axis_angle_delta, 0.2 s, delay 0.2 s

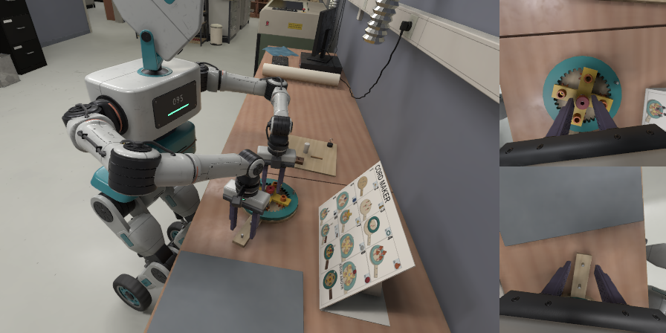R 450 -94 49, 0 0 -100, -100 0 0, 58. L 452 120 67, 0 0 -100, 92 39 0, 43. Base. Camera 690 -639 730, -32 74 -59, 89 45 8

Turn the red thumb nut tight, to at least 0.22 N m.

right position: 0.0 0.0 -0.2; rotation: 0.46 -0.51 0.73 0.1
left position: 0.0 0.0 -0.1; rotation: 0.00 0.00 1.00 50.7
base: 0.0 0.0 0.0
